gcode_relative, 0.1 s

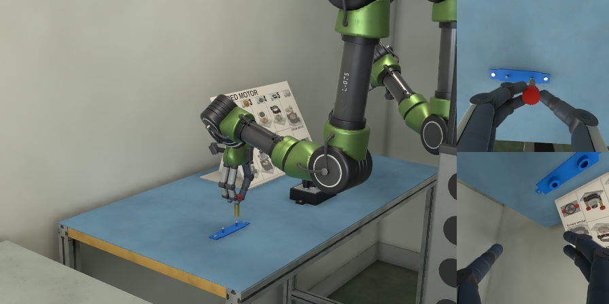R 410 -499 263, 56 -47 -68, 60 80 -7, 89, tips 0 -54 145, 12 53 147, -12 53 147. L 445 130 86, 0 0 -100, 2 -100 0, 16, tips 0 17 145, 12 -17 146, -12 -16 146. Base. Camera -541 1368 646, 61 -74 -27, -77 -64 1

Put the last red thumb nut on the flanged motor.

T1 G91 G1 X0.0 Y0.0 Z0.0 A0.0 B0.0 C0.0 S89.9
T2 G91 G1 X0.0 Y0.0 Z0.0 A0.0 B0.0 C0.0 S1.3
